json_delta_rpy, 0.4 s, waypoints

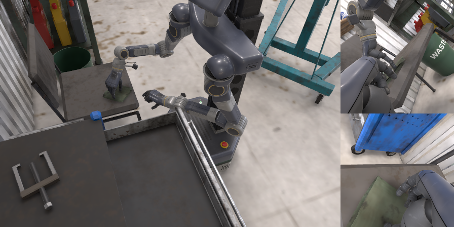R 463 -215 499, 2 0 -100, 71 70 1, 34, tips 14 13 124, 16 82 125, 7 44 74, -10 40 66, -21 39 60. L 305 -112 478, 51 -36 -78, -37 73 -58, 50, tips 15 -2 125, 15 -91 126, 6 -43 74, -10 -41 66, -21 -39 60. Camera 544 932 1664, -21 -60 -77, -94 33 0

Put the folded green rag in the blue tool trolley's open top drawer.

{"right": {"position": {"x": -19.6, "y": 21.1, "z": -3.5}, "rotation": {"roll": 0.3, "pitch": 0.4, "yaw": -17.6}, "thumb": {"thumb_x": 4.5, "thumb_y": 1.1, "thumb_z": 0.2}, "index": {"index_x": -0.9, "index_y": -0.9, "index_z": 0.1}, "middle": {"middle_x": 0.0, "middle_y": 0.0, "middle_z": 0.1}, "ring": {"ring_x": -0.1, "ring_y": 0.2, "ring_z": -0.1}, "little": {"little_x": 0.0, "little_y": 0.0, "little_z": 0.2}}, "left": {"position": {"x": 0.6, "y": -0.9, "z": -0.2}, "thumb": {"thumb_x": 0.0, "thumb_y": -0.7, "thumb_z": 0.2}, "middle": {"middle_x": 0.0, "middle_y": -0.1, "middle_z": -0.3}, "little": {"little_x": 0.7, "little_y": -0.1, "little_z": -0.5}}}
